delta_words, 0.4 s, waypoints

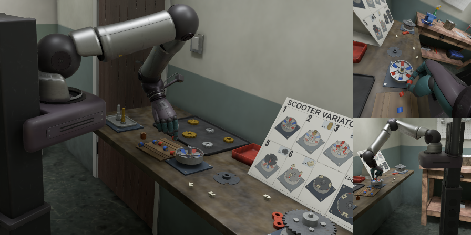R 26 530 1334, 27 96 8, 30 0 -96, 2, tips 16 34 124, 16 57 125, 7 45 63, -10 42 56, -22 42 51. Base. Camera 624, 2 33 94, 100 -7 0

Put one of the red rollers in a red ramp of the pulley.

R right 34 down 12 near 38 tipnear 1 cw 12 tipleft 6 close 1t501511497i502490497m500500500r500499501l500500500 B500500500
